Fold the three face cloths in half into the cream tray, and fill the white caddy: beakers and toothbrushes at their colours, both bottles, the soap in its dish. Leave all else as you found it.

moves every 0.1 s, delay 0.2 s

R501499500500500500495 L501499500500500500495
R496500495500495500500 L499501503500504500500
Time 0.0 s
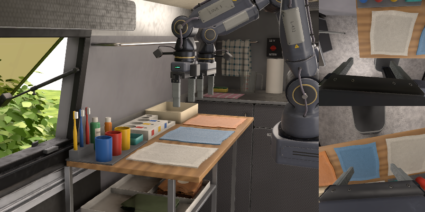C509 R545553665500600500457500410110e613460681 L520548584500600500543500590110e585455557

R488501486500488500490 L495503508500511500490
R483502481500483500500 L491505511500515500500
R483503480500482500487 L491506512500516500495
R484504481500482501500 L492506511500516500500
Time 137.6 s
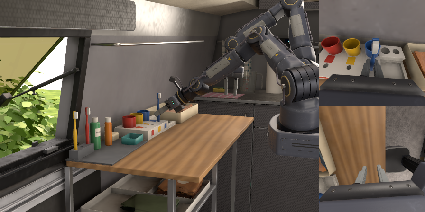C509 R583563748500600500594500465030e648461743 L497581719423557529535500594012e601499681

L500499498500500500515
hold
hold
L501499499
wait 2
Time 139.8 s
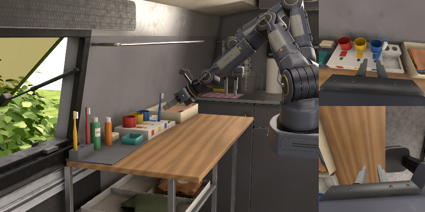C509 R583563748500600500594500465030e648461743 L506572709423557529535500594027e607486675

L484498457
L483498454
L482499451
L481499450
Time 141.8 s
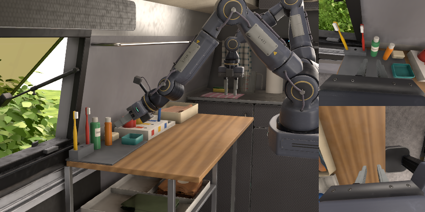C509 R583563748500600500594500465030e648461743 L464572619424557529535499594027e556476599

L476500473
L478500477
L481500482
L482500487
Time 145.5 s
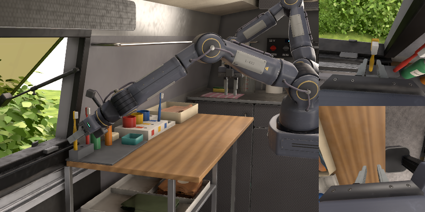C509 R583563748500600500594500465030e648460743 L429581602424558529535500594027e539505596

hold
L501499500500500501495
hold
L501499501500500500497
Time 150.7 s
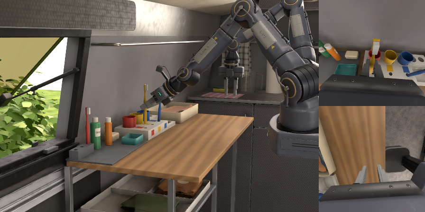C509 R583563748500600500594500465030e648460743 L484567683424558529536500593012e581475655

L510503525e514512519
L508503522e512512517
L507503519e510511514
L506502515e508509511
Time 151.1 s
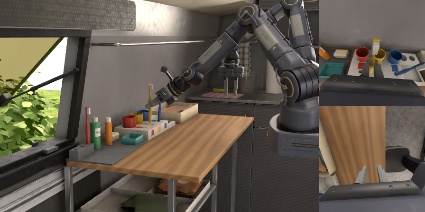C509 R583563748500600500594500465030e648461743 L488568695424558529536500593012e588480664

L503501507e504505506
L501499502e501502502
Le499501500
hold
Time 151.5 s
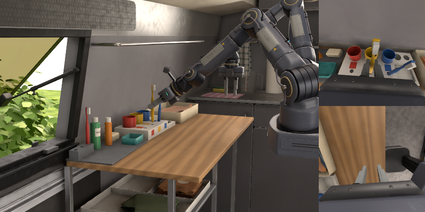C509 R583563748500600500594500465030e648460743 L491570702424558529536500593012e592483669

hold
L501501499
L500502500500500501500
L500504500
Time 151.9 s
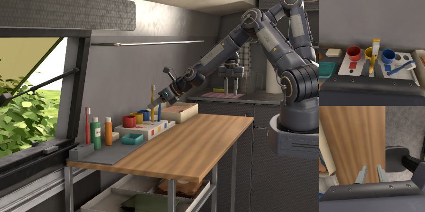C509 R583563748500600500594500465030e648461743 L491570702424558529536500593012e592484669

L500505500
L500506499
L501507499
L501508498
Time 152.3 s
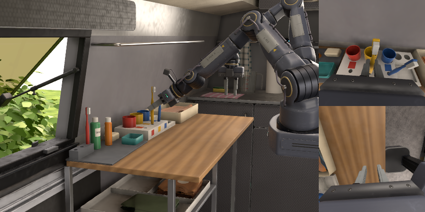C509 R583563748500600500594500465030e648461743 L490572703423557529536500593012e592486670

L501509499
L500508499
L501507499
L501506499501499500500
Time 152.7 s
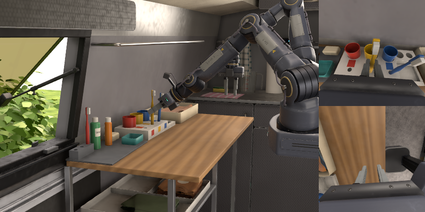C509 R583563748500600500594500465030e648461743 L490575702423557529536500593012e591488672

L501505499
L500504499
L500504500
L501504499
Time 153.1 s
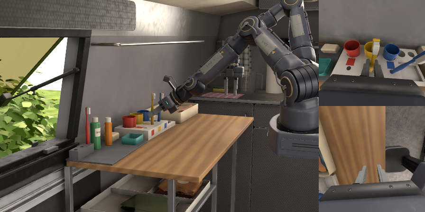C509 R583563748500600500594500465030e648461743 L490579702423557529535500594012e591491674

L501503499
hold
hold
hold
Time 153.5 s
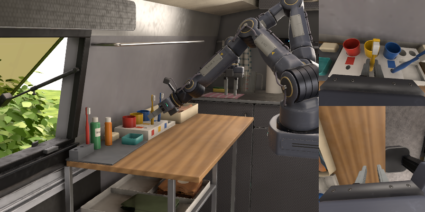C509 R583563748500600500594500465030e648461743 L490581702423557529535500594012e591492674

L501499500500500500515
hold
hold
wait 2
L500499498
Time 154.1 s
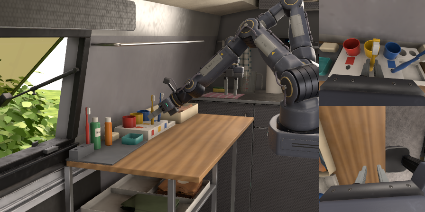C509 R583563748500600500594500465030e648461743 L490581702423557528535500594015e591493675

hold
hold
hold
hold
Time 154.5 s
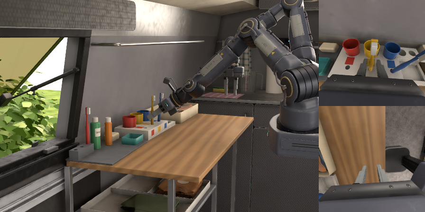C509 R583563748500600500594500465030e648461743 L490581703423557529535500594027e591492674

hold
L500499498
L500499497
hold
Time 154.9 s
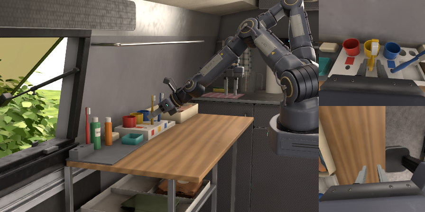C509 R583563748500600500594500465030e648461743 L490581703423557529535500594027e591492674

hold
hold
L504496498
L509493496
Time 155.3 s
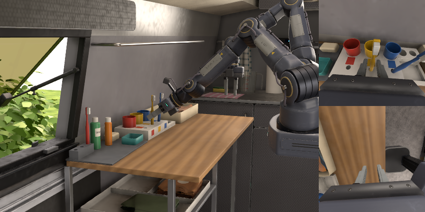C509 R583563748500600500594500465030e648461743 L490581702423557529535500594027e590492674

L512490494
L513489494
L515489492
L517488492
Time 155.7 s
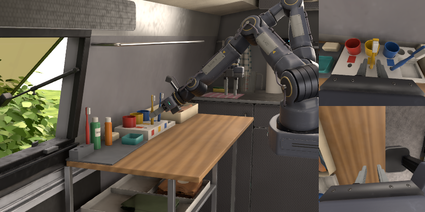C509 R583563748500600500594500465030e648461743 L493578701423557529535500594027e593489673

L515488492
L511490491
L504494488
L497496484
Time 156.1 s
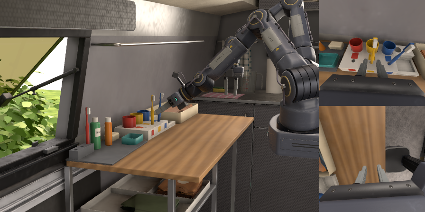C509 R583563748500600500594500465030e648461743 L500573698423557529535500594027e599484671

L491498475
L488498466
L486499459
L484499455
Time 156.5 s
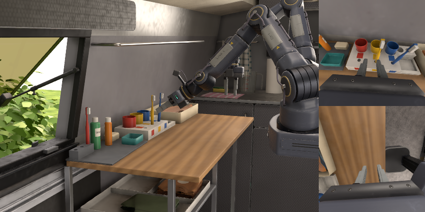C509 R583563748500600500594500465030e648461743 L499572691423557529535500594027e596480667

L482498453
L482498452
L482499453
L483499457
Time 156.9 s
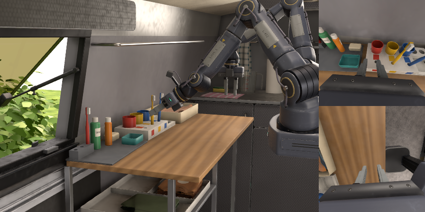C509 R583563748500600500594500465030e648461743 L492571673423557529535500594027e583474654

L484499460
L483499462
L480500464e480502471
L477500464e480504471
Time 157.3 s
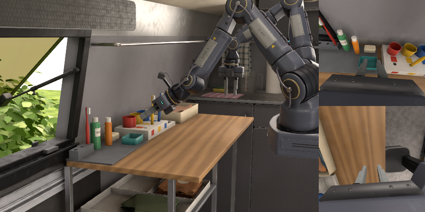C509 R583563748500600500594500465030e648461743 L484571653423557529535500594027e571471638

L475499464e480506468
L474499466e482507468
L472499467e483509469
L472500469
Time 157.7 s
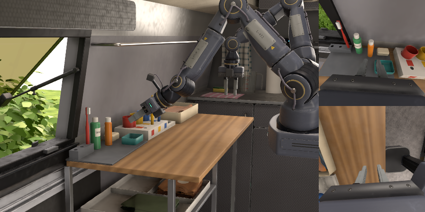C509 R583563748500600500594500465030e648460743 L474571638423557529535500594027e562472625

L474500473
L475499477
L476499481
L477500485
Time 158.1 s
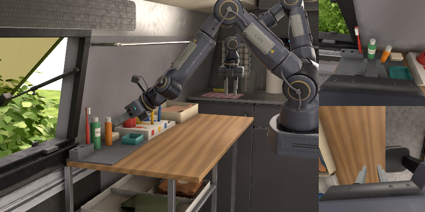C509 R583563748500600500594500465030e648461743 L461572625423557529535500594027e555477612

L478502490e488515492
L479504494e488516497
L482505497
L484504498
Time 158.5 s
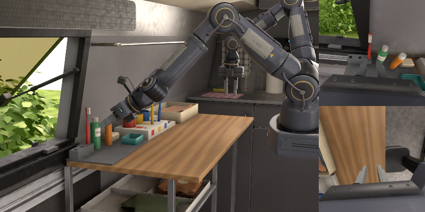C509 R583563748500600500594500465030e648460743 L451572618423557529535500594027e550482605

L491502499
hold
hold
hold
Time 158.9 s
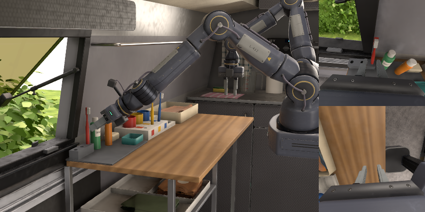C509 R583563748500600500594500465030e648460743 L444574617423558529535500594027e547488604

hold
hold
L502499501
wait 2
L501499500
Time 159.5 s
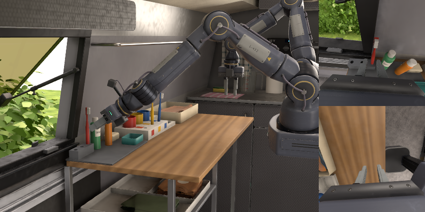C509 R583563748500600500594500465030e648460743 L444574617423557529535500594027e547487604

hold
L500499501
L498502502
L495505504
L492506505
L492506505500501500500
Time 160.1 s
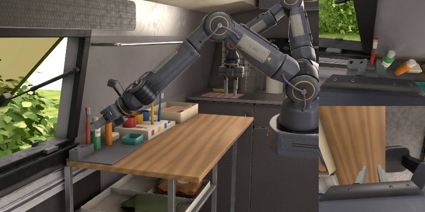C509 R583563748500600500594500465030e648460743 L443574618423557529535500594027e546488604

L492506504
L493506503
L493505503
L494505503
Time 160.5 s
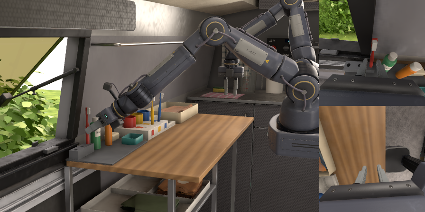C509 R583563748500600500594500465030e648460743 L439578620424557529536500593027e544493605

L495504502
L496502501
L498501501
hold
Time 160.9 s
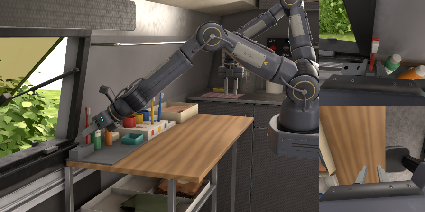C509 R583563748500600500594500465030e648460743 L436580621424557529536500593027e542497606

hold
hold
L501499500500500501495
hold
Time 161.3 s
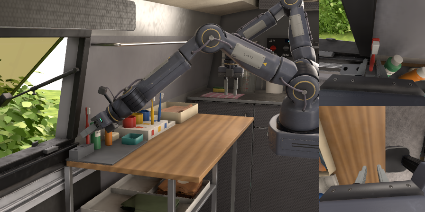C509 R583563748500600500594500465030e648460743 L435581621424557529536500593027e541497607

hold
hold
L501499500500500500495
hold
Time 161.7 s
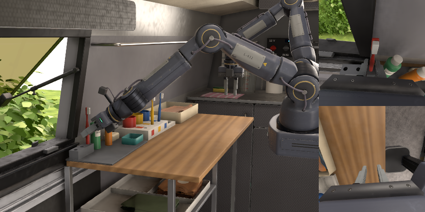C509 R583563748500600500594500465030e648460743 L435581621423557529536500593022e541498606

L502499500500500500495
hold
L501499500500500500497
hold
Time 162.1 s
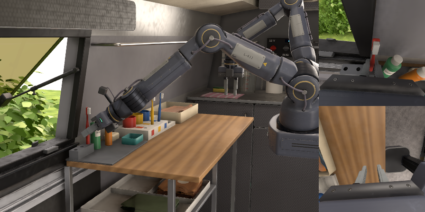C509 R583563748500600500594500465030e648460743 L435581621423557529536500593012e541497606

L501499500500500500497
hold
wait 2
L501496500
L501492499
